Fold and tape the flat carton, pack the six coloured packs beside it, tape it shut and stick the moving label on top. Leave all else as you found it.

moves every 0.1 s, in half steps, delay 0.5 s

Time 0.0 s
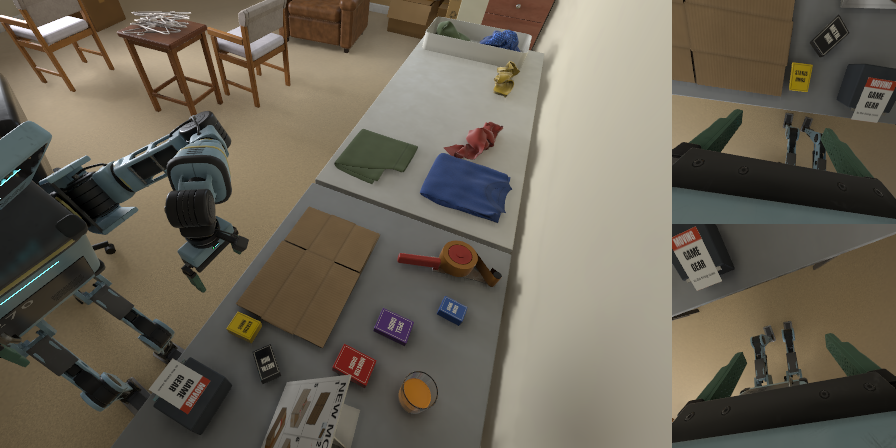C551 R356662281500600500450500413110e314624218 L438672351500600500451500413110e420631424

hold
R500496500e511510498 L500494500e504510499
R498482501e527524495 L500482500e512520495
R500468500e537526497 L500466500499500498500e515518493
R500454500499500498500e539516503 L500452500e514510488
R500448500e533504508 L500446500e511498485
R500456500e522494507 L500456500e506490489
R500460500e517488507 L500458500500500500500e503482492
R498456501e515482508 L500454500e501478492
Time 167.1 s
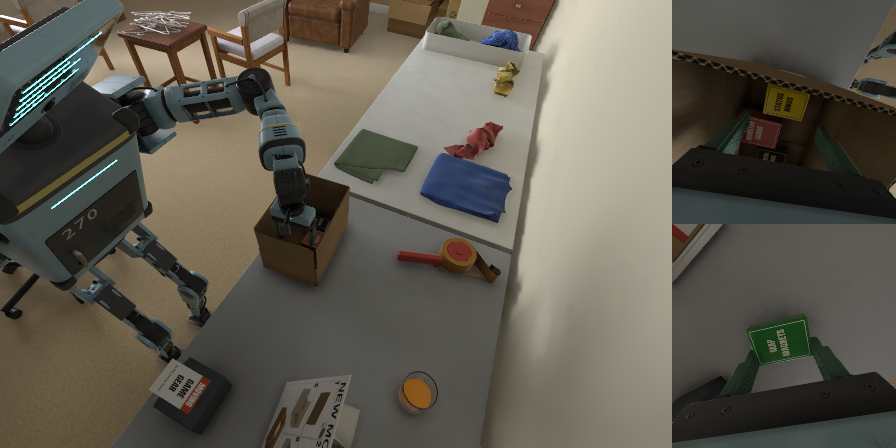C551 R417718244500600500434500425069e343645254 L477693394501600500406501533090e448621463

R528458584500448500500 L470490542500504500500
R528462584500442500500e529482509 L478494530
R529464583500440500500e533480511 L483496523501502502500
R529464583500438500500e539484514 L483498523
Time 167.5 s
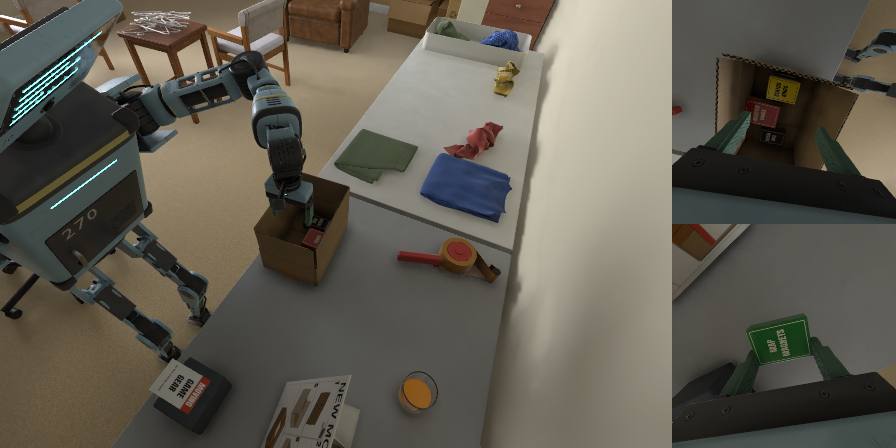C551 R418710247500600500438500422069e342642253 L475674397500600500406500534090e445612466

R528464584498438501500e538488517 L483498523500502500500
R529460586500440500500e544484520 L484494522500504500500
R529462586500440500500e547484523 L483496523
R527462583500440500500e546484526 L483498523500502500500
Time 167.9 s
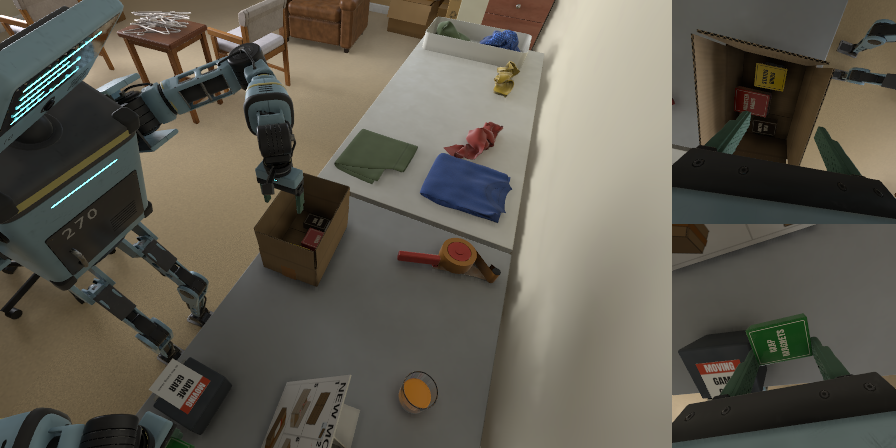C551 R424701265500600500474500404069e346639255 L468671405500600499407501536090e442611476

R528458584500438500500e546482529 L484496522
R528460584500438500500e550482533 L483498523500502500500
R528460587500440500500e555482539 L481498524
R529458586500446500500e552480542 L483494526500504500500
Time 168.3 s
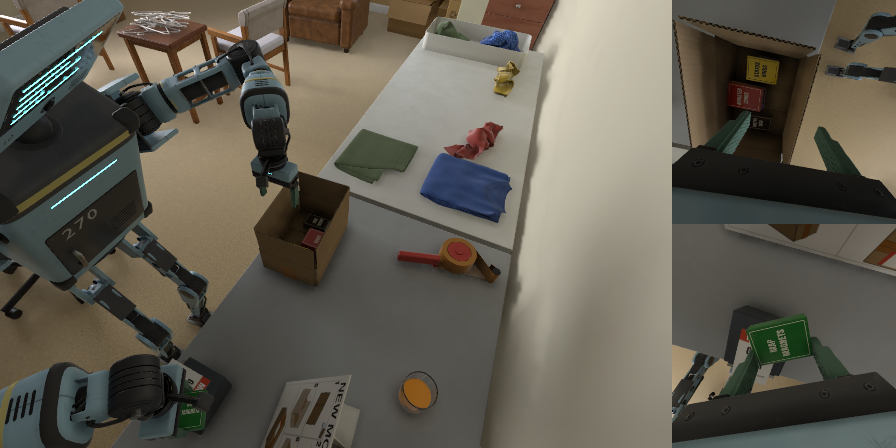C551 R430693283500600500520500402069e355635258 L465671410500600500408500539090e440611481

R529460589500452500500e555480548 L480494528
R529458589500456500500e553480552 L477494528501502502500
R529458589500458500500e551478556 L478496530501502502500
R528460581502462499500e546478556 L480496528500504500500
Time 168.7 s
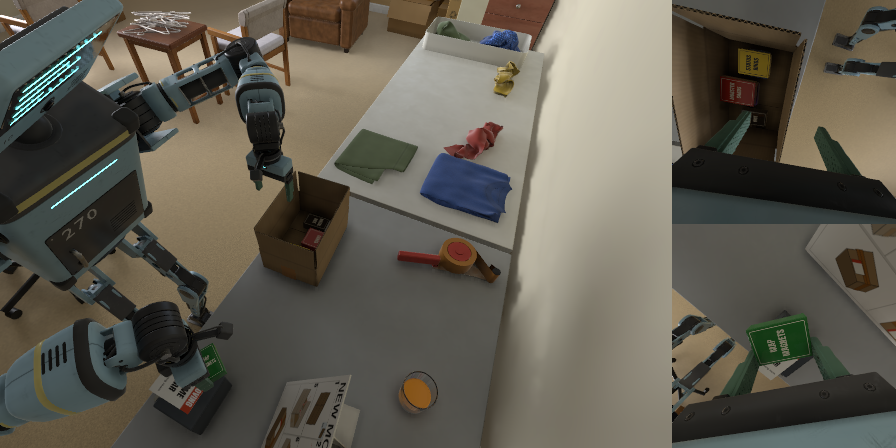C551 R436685301500600500562500422069e366631265 L461670415500600500408500540090e437612487

R517476554502478499500 L486498517
hold
R500502497500500500500 L499500498
hold
